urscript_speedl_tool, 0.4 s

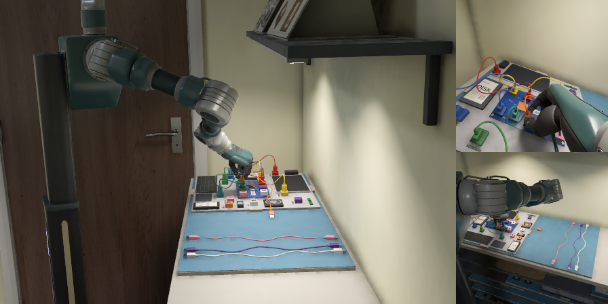R 34 519 1865, 3 93 37, 100 -2 -3, 4, tips 15 34 124, 16 59 125, 7 46 63, -10 42 56, -22 41 51. Camera 593, -1 23 97, 100 3 0

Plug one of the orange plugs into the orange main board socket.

speedl(in_tool([-0.004, -0.002, 0.005, 0.00, 0.00, 0.00]), a=5)
rq_move(255)
set_thumb([0.000, 0.000, 0.000])
set_index([0.000, 0.000, 0.000])
set_middle([0.000, 0.000, 0.000])
set_ring([0.000, 0.000, 0.000])
set_little([0.000, 0.000, 0.000])
